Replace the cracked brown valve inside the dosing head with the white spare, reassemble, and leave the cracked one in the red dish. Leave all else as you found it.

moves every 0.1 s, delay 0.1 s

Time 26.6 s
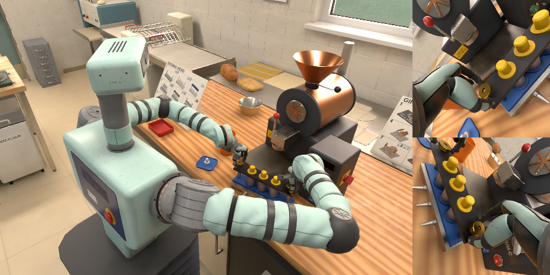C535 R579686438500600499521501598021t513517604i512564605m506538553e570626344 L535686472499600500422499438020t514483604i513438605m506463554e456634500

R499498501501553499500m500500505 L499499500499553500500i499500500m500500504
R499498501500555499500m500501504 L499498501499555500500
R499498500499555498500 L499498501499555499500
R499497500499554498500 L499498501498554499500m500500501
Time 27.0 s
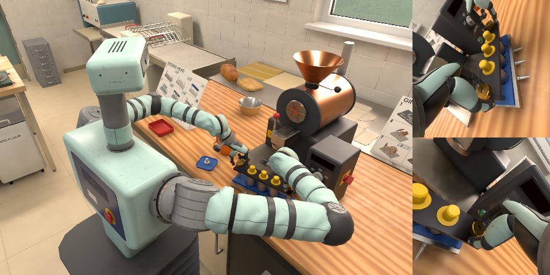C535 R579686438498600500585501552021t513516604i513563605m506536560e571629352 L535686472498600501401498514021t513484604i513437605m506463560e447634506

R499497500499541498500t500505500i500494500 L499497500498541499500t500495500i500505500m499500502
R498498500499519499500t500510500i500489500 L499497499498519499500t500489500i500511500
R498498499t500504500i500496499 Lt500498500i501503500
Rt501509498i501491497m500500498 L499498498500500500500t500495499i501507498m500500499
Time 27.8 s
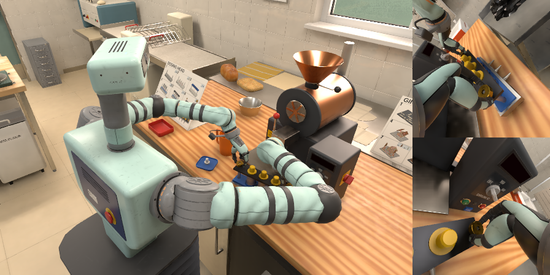C535 R580686438500600500600500497014t513521604i513558605m506537559e570629366 L536686472500600500425500566014t513479604i513442605m505463559e449636504

R498498500500452500500i501493499m500500497 L497498500500452500500t501491498i501510498e494490506
R498498499500447500500t500508498i501491498e500494461 L497498498500448500500t502490498i501513497m500500497e499504500
R499498499501446500500t500509498i502488497m500500498 L498498499501447499500t502489497i501515496
R498498499501447500500t500510497i502486496m500500498 L499498500501447499500t503488497i502517496m500500498
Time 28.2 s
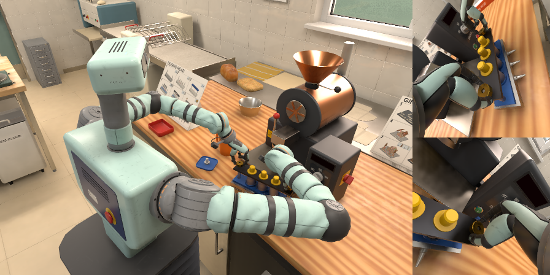C535 R580686438500600499582501557014t514522604i513559605m506537556e571629352 L536686472499600500400499508013t512477604i513440605m505463556e446634506

R498499499500448501500t499513497i502484496m500500498 L499498500501448499500t503486496i503518495m500499498
R498498500501449501500i502482495m500500498 L498498500501449500500t502486496
R499497500501451501500t500512497m500501498e500508504 L498498500501450500500i502517495
R499498500501450501500 L498498499501449500500
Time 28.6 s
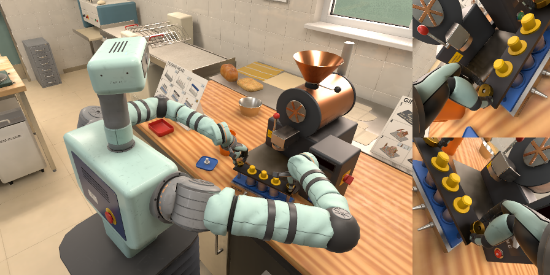C535 R579686438500600498516502599013t512523604i512559605m506537554e570625344 L536686472499600499424499435013t514478604i514442605m505463554e456634500

R498499500501445501500t501513496i503483495 L498499499501445500500e538483467
R498498500501453501500t501507498i502490498 L498498500501454501500t500491498i501509498
R498498500501476501500t500501500i500499500m500499501 L498497500501477501500t500499500i501501500
R497498500t500499500i500501500 L498498500501494500500t500501500i501499500
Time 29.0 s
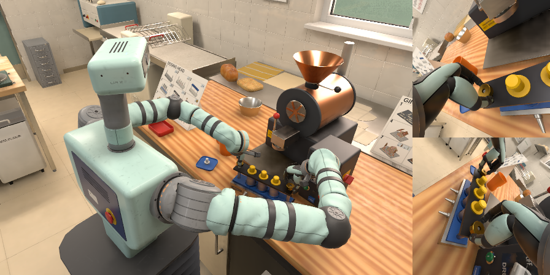C535 R580686438500600500445500583013t513523604i512559605m506538553e570633353 L536686472500600499490499401013t514478604i513442605m505462553e470628488

Rt500498500i500501500 L497498500t501501500i501498500
R498498499499512499500t500498500i500502500 L497498500500511500500t501501500i500498500
R499498500499535499500t500498500i500503500 L499499500500535500500t500502500i500497500
R499498500500551499500 L499499500500550500500t500503500
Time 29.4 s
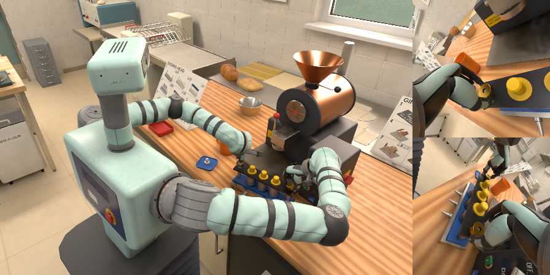C535 R580686438500600499446501584017t513520604i512561605m506537553e570633352 L536686472500600500488500401017t514480604i514439605m505462553e470628488

R498498500501552500500e499486480 L497498500500552500500i500499500
R497497500501549500500t500498500m500500502 L497498500500550499500m500501503
R497498500500550500500t500498500m500500505 L499499500499550499500t499502500i499500500m500500505
R498498501501551499500t500498500 L499499500499551499500m500500505
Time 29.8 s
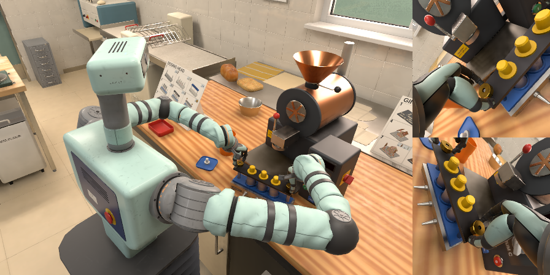C535 R579686438500600498519502598019t513518604i512563605m506537554e570626344 L535686472499600500423499436020t514483604i514437605m505463554e456635500

R500498501501553498500m500500504 L499498500499553499500m500500504
R500498501501555499500 L499498500499555500500
R499497501500555499500t500499500m500500503 L499498501499555499500
R498498500499554498500 L500498501499554499500
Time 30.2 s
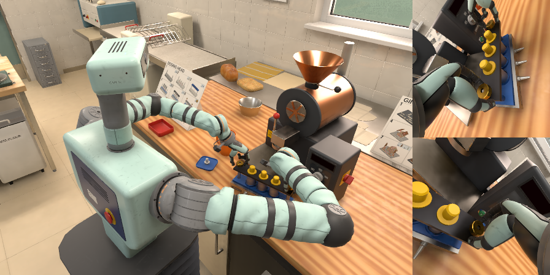C535 R580686438498600500584501554021t513517604i512564605m506537559e570629352 L535686471498600501401498512021t513484604i513437605m505463559e447634506

R498498500499543498500t500504500i501495500m499500503 L500497501498543499500t500495500i500505500m500500503
R499497501499522498500t500510500i501489500 L499497499498522499500t500489500i500511500
Rt500502500i501497500m500500501 Lt500496499i500505499m500500502
R498498498t501507499i501493499m500500499 Lt500493498i501509497m500500499
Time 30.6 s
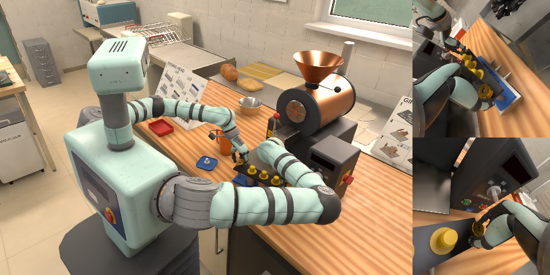C535 R580686438500600500600500497016t513519604i513559605m505537562e570630366 L536686472500600500425500566016t513480604i512440606m505463562e449637504

Rt502514496i502488496m500500497 Lt501488496i503515495m500500497
Rt502517495i502484495 Lt501486496i503516495
R498498500500489500500m500500497 L498498500500489500500t502485496i503517495m500500497
R498498500500468500500t501517495i501484495m500500497 L498498500500468500500m500500497
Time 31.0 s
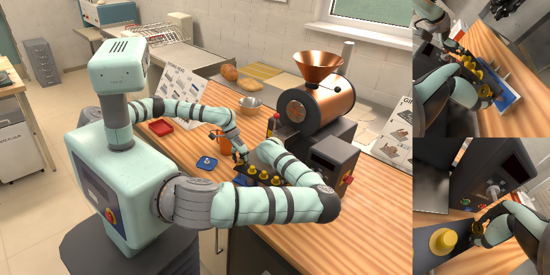C535 R580686438500600499600500497014t513521604i514558605m505537560e570630366 L536686472500600500425500566013t513478604i513441605m505463560e449637504

R498498499500453500500 L498498499500452500500
R498498499501448501500t501516496m500500497 L498498499500447500500m500500497
R499498499501447501500 L498498499500447499500
R498498499501447500500e499487474 L498498500501447499500
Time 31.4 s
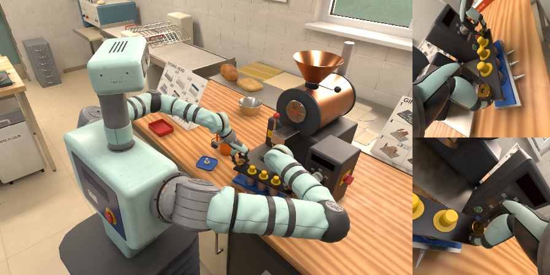C535 R580686438500600499583501555013t514522604i512558605m505537557e570630352 L536686472498600500401499510012t512477604i514441605m505463556e447631507

R498498499500448500500t499515496i503482495m500500498 L498498500501448499500m500500498
R498498500500449501500 L498498500501449499500
R499498500501450501500 L498498500501450500500
R499498500501450501500t500514496m500501498 L498498500501449500500t503485496m500499499
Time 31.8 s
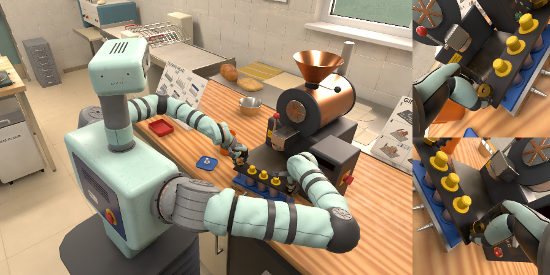C535 R580686438500600498518502598012t513523604i512559605m505537554e570626344 L536686472499600499423499436012t513478604i514442605m505463554e457631501

R498498500500447501500 L499498500501445500500
R498498500501452501500t500508498i502489498m500500499 L499498500501452500500t501491498i500510498
R498498500501473501500t500501500i500498500m500499501 L498497500501474500500t499498500i500501500m500501500
Rt501499500i500501500 Lt499500500i500499500m500501501
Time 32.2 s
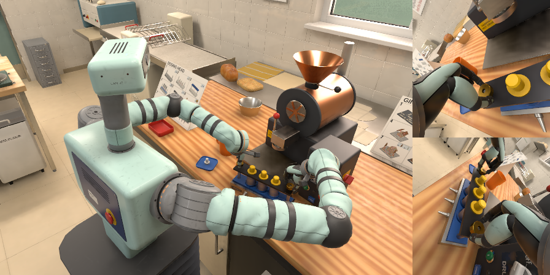C535 R580686438500600500446500584013t513523604i512559605m505538553e570632352 L536686472500600499489499401013t514479604i514442605m505462553e471626488

Rt500499500i500501500 Lt500501500i500498500
R497498500t500498500i500502500 Lt500501500i500498500
Rt500498500i500502500 Li500498500
Rt500498500i500502500 Lt500501499
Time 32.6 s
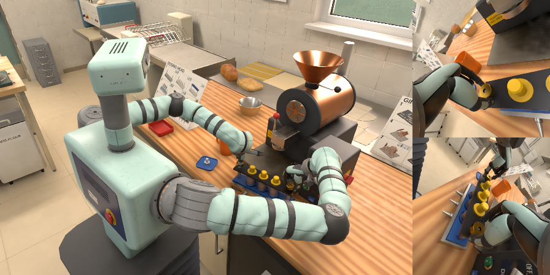C535 R579686438500600500440500580016t513520604i512561605m505537554e570632354 L535686472500600499495499400016t513481604i514440605m505463554e472625487

Ri500501500 Li501500500
Rt500497500m500500502
R499498501t500497500m500500505 Li500501500
Ri501500500m500500505
Rm500500505 Lt500502501i499499500m500500503
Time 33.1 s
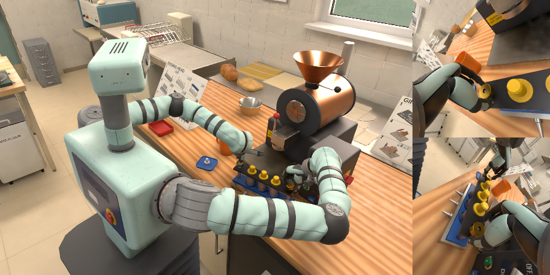C535 R580686438500600500440500580020t513517604i512563605m505537556e570632354 L536686472500600500495500400018t513482603i515439605m505463554e472625487

Rt500499500m500500504 Lm500500505
Rm500500503 Lt500502501i499498500m500500505
R498499500500502500500m500500502 L499499499500502500500m500500505
R499499500500520500500 L499499499500520500500t500501500
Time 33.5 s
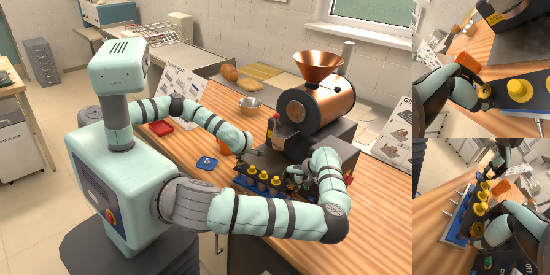C535 R580686438500600500440500580021t513516604i513563605m505536561e570632354 L536686472500600500495500400020t513484604i514438605m505464558e472625487

R499499500499543499500 L498499500500543500500m500500503
R497498500500552499500 L497498500500552499500
R496497500501551499500 L497498500500551499500
R496498500501549500500 L498498501500550499500
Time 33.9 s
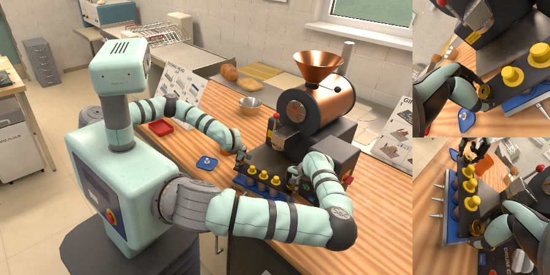C535 R580686438500600498489502599021t513516604i513563605m505536562e570627346 L536686472499600500445499416021t513484604i513437605m505464562e462631496

R498498500501550500500e499510502 L499499501499550499500
R500498500501551499500 L499499500499551500500
R500498500501553499500 L499498500499553500500
R499499500500554499500 L499499500499553500500
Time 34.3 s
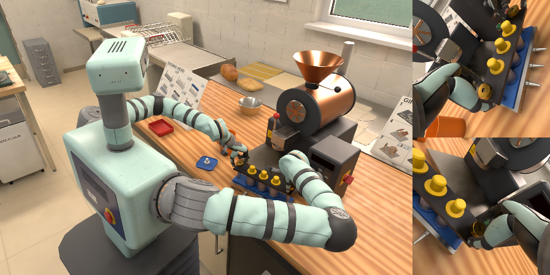C535 R580686438499600499561501579021t513516604i513563605m505536562e570628346 L535686472499600501402499478021t513485604i513437605m505464562e449633505

R499498501499554498500 L499498501499553499500
R498498501499553498500t500501500i500499500 L499497502498552499500t500499500
R498497501499536498500t500506500i500493500 L500497501498537499500t500493500i500506500
R498497500499515498500t500508500i500491500 L500497498498516499500t500489500i500511500
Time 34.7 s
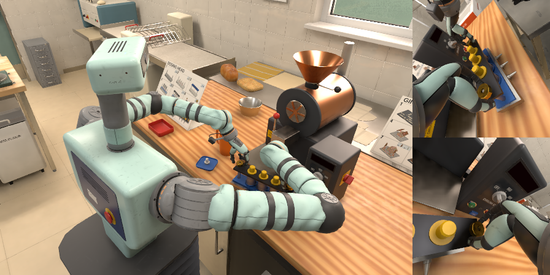C535 R580686438499600500600501510021t513516604i513563605m505536562e570631362 L535686472499600501417498555021t513484604i513437605m505464562e448634506

Rt500505499i500494499 L499498498t500497500i500503500
Rt501511497i501490497m500500498 Lt500494498i501507498m500500498
Rt501517495i502484495m500500497 L498498499500499500500t501488496i502513496m500500497
R499498499500499500500 L498498499500498500500t501487496i502514496
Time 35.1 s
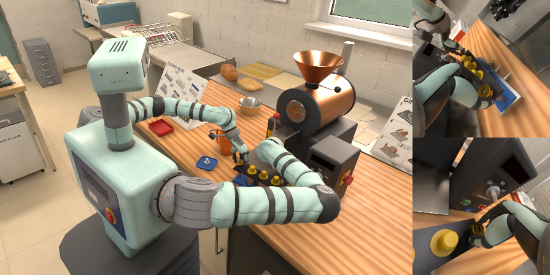C535 R580686438500600500600500497015t513520604i513558605m505536562e570631366 L536686472500600500425500566015t513479604i513440605m505464562e449635505

R499498499500483500500t501517496i502483495m500500497 L498498499500483500500t501490498i501511498m500500497
R498498499500462500500m500500497 L498498499501462500500t500491498m500500497
R498498499500450501500 L498498499501451500500t501489498i501513497
R499499499500446501500m500500497 L498498499500448500500t502488497i502515496m500500497
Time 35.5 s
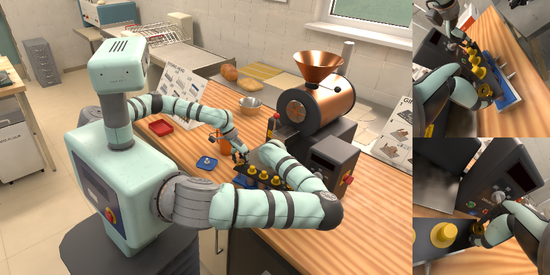C535 R580686439500600499597500524013t513521604i512557605m505537558e570631359 L536686472499600500409499542013t512478604i513440605m505463558e447632507

R499499499501446500500 L498498500500447499500t503485496i502518495
R499498499501447500500 L499498500500447499500m500500498
R499499499501448500500t498516495m500500498 L499498500500448499500m500500498
R499499499501449501500 L498498500501448500500
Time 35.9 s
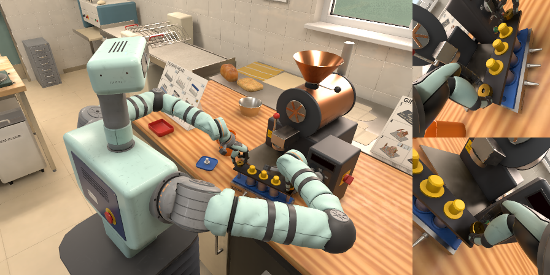C535 R579686438500600498549502587013t515522604i512558605m505537555e570629345 L536686472499600499406499465012t513477604i512441605m505463555e452629504

R500498500501450501500 L498498500501449500500m500499498
R500499500501447500500t499515496m500501499 L499499500501447501500
R499498500501444500500t499514496i503484495 L499498500501444501500t500486496i502515496
R499498501501459501500t499506499i501492499 L498498500502460501500t500494499i501507499
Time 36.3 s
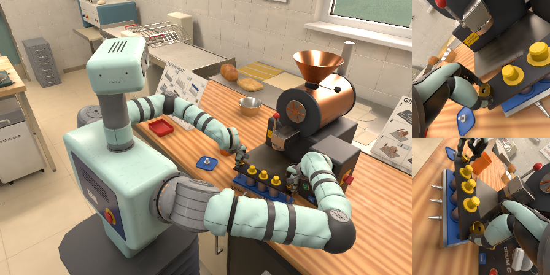C535 R580686438501600499473501596013t514522604i512558605m505537553e570630347 L536686472500600498460498408013t514478604i512442605m505463553e466627493

R499498501501482501500t500499500i500499500m500499501 L498498500502483500500t500499500i500499500m500501501
Rt500499500i500501500 Lt501500500i500498500
R497498500499501499500t500498500i500501500 L497498500500501500500t501501500i500498500
R498499500499519499500t500498500i500502500 L498498500500518501500t501502500i500498500
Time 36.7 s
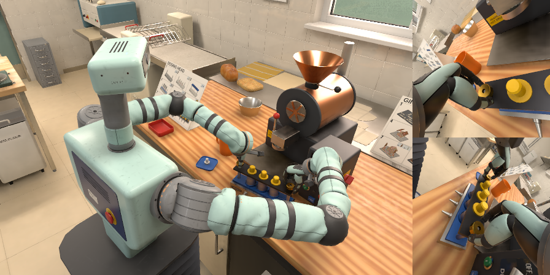C535 R580686438500600500440500580015t514520604i512560606m505537554e570633354 L536686472500600500496500400015t513479605i512440605m505463554e472624486

R499499500500542500500t500497500i500504500 L499499500500542500500t500503500i500497500
R499498500500552500500 L498499500500552500500i500498500
R497497500501551499500t500497500i500502500m500500501 L497498500500551499500t500503500m500500501
R496497500501549499500m500500505 L498498501499550499500t499502500m500500505
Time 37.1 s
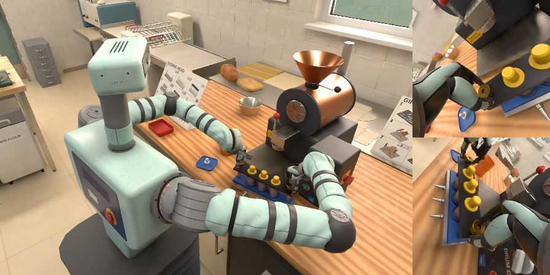C535 R580686438500600498488502599019t513518604i512563606m505536554e570628346 L536686472499600500447500415019t514482605i512437605m505463554e463629495

R497498500501549500500i500499500m500500505e500506502 L499499501499551500500
R500498501501551499500t499499500m500500505 L499499500499551500500t499501500m500500505
R501498501501553499500m500500504 L499499500499552499500m500500504
R499497500500553499500 L499498500499553499500
